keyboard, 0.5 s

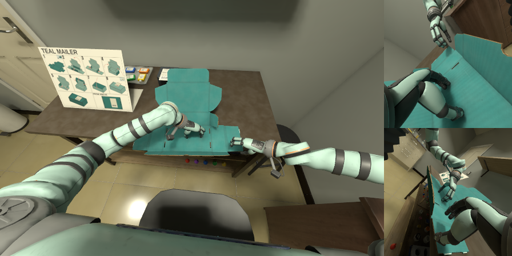R 191 521 229, -32 93 20, -78 -38 50, 43, tips 13 11 104, 18 67 105, 3 67 105. L 2 544 305, 2 100 0, -99 2 -11, 55, tips 13 -5 104, 18 -73 106, 4 -73 105. Base. Head 6 50. Camera 559, -1 84 54, 100 1 0

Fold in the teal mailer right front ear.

R> a21 f5 s81 L> s1 x1 thumb -1 -1 0
